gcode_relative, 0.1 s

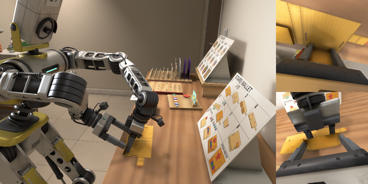R 428 -44 48, 86 9 -50, 10 -99 0, 110. L 443 -43 16, -35 -4 -94, 11 -99 0, 60. Base. Camera 635 -805 505, -19 93 -32, 98 20 1

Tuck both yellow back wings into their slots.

T1 G91 G1 X1.4 Y0.3 Z-0.7
T2 G91 G1 X0.0 Y0.0 Z0.0 A0.0 B0.0 C0.0 S60.3
